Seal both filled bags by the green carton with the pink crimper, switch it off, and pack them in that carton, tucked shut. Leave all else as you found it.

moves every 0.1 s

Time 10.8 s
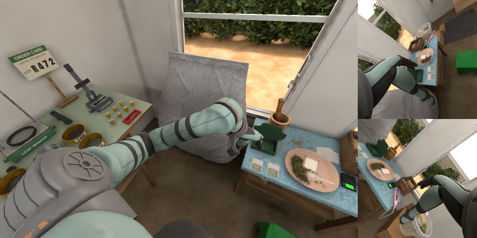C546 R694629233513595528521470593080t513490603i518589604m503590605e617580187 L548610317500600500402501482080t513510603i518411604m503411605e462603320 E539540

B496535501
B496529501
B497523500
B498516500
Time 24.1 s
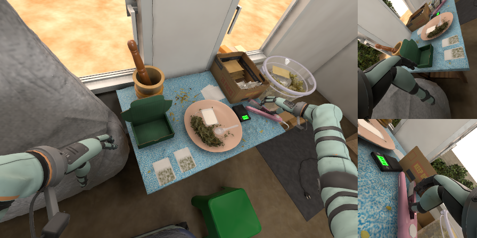C559 R625624348484595528441468574036t513517604i520566605m505565605e616581255 L467591272501600496457497410080t513510603i518411604m503411605e395582231 E483530

R502479495497513502500t500490500i500506500m500507500
R503489495495515504500t500491500i500507499m500507500
R505495497495516505500i500506500
R506496497495517505500
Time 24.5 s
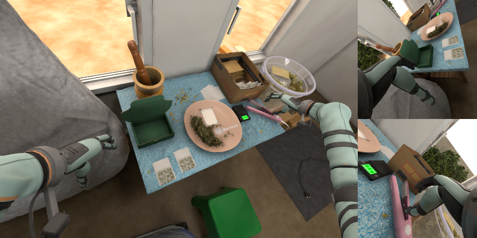C558 R626619347486596526457470586052t513507604i520572605m505572605e621581248 L467591272501600496457497410080t513510603i518411604m503411605e395582231 E483530

R506496496495517504500
R506497496494516504500
R506497496494516505500
R506497496495516505500
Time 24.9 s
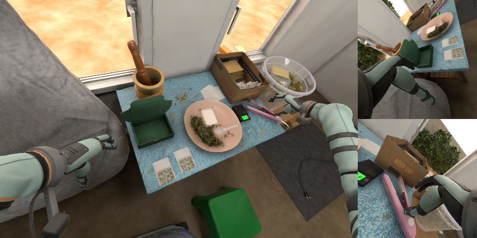C558 R629618346485597521483476596055t513505604i520573605m505573605e625577243 L467591272501600496457497410080t513510603i518411604m503411605e395582231 E483530

R505497496495516505500
R506496496494517505500
R506497496494517504500
R506497496494516504500
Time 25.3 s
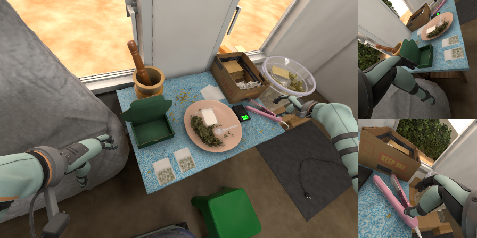C558 R632618344482597517510485598055t513505604i520573605m505573605e628573241 L467591272501600496457497410080t513510603i518411604m503411605e395582231 E483530

R506497496494516505500
R506496496494517505500
R506496496494517505500
R506497497495515504500
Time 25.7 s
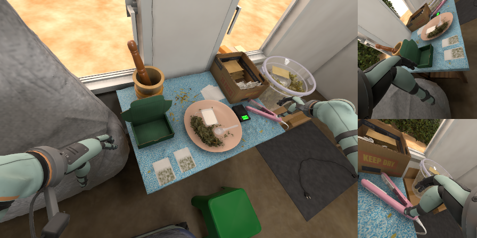C558 R635617343478597512538497592055t513505604i520573605m505573605e629569242 L467591272501600496457497410080t513510603i518411604m503411605e395582231 E483530

R504498498497509502500
R501498498
hold
hold
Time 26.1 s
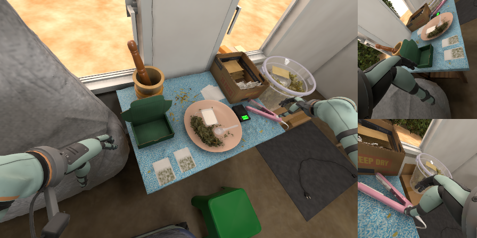C558 R636617342478597511545500589055t513505604i520573605m505573605e630568242 L467591272501600496457497410080t513510603i518411604m503411605e395582231 E483530

R485507500500504500500
R473516501501507501500
R479516502501505501500
R490512502500502500500
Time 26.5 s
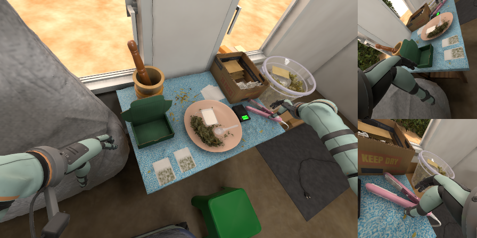C559 R628623343478597514552500586055t513505604i520573605m505573605e628573242 L467591272501600496457497410080t513510603i518411604m503411605e395582231 E483530

R495512500
R496511500
R498505500
hold
